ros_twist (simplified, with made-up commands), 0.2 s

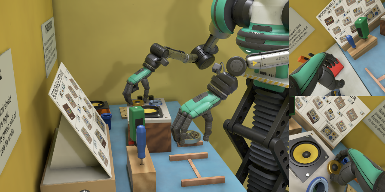R 411 -324 149, 1 1 -100, 98 -22 0, 43, tips 15 18 124, 24 76 125, 6 76 125, -10 42 56, -22 42 51. L 542 186 204, 0 0 -100, -90 44 0, 56, tips 15 -11 124, 21 -82 125, 4 -82 125, -13 -83 122, -28 -84 109. Base. Camera 1107 857 593, -50 -81 -30, -85 53 -2

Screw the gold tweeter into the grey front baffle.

right_twist: {linear: {x: -0.001, y: 0.000, z: 0.004}, angular: {x: 0.00, y: 0.04, z: -0.71}}
right_gripper: {position: 0.028}
right_thumb: {thumb_x: 0.000, thumb_y: 0.000, thumb_z: 0.000}
right_index: {index_x: 0.000, index_y: 0.000, index_z: 0.000}
right_middle: {middle_x: 0.000, middle_y: 0.000, middle_z: 0.000}
right_ring: {ring_x: 0.000, ring_y: 0.000, ring_z: 0.000}
right_little: {little_x: 0.000, little_y: 0.000, little_z: 0.000}
left_twist: {linear: {x: 0.000, y: 0.000, z: 0.000}, angular: {x: 0.00, y: 0.00, z: 0.00}}
left_gripper: {position: 0.056}
left_thumb: {thumb_x: 0.000, thumb_y: 0.000, thumb_z: 0.000}
left_index: {index_x: 0.000, index_y: 0.000, index_z: 0.000}
left_middle: {middle_x: 0.000, middle_y: 0.000, middle_z: 0.000}
left_ring: {ring_x: 0.000, ring_y: 0.000, ring_z: 0.000}
left_little: {little_x: 0.000, little_y: 0.000, little_z: 0.000}
cmd_vel: {linear: {x: 0.000, y: 0.000}, angular: {z: 0.00}}
